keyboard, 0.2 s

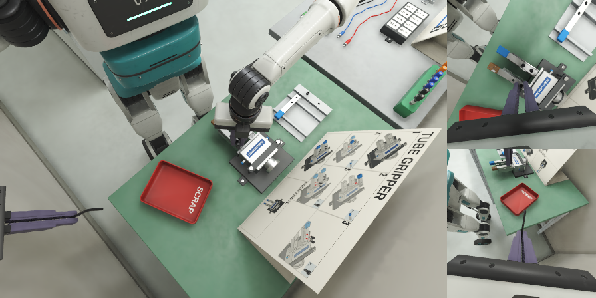R -328 561 39, 55 82 15, 25 0 -97, 4. L 57 638 259, 0 100 0, 100 0 -6, 13. Base. Camera 703, 2 94 34, 100 -3 0

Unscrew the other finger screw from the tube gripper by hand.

R> x4 L> x13
